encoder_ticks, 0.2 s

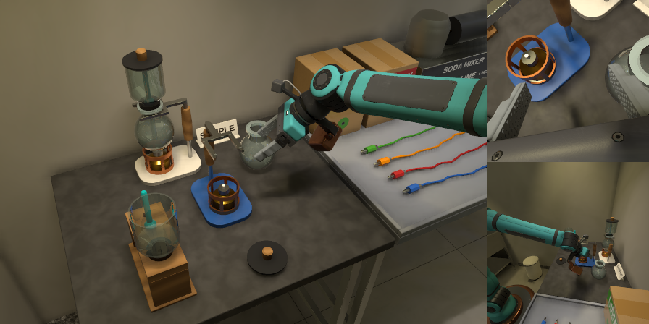R joints 9 -1 112 43 47 108, 737 7 159, 53 42 -74, 62 -78 0, 84. Camera 201 623 811, 53 -54 -66, -71 -70 0
2149,2035,3319,2541,2578,3280,84

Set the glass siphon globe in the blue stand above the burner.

2157,2051,3267,2413,2569,3465,84
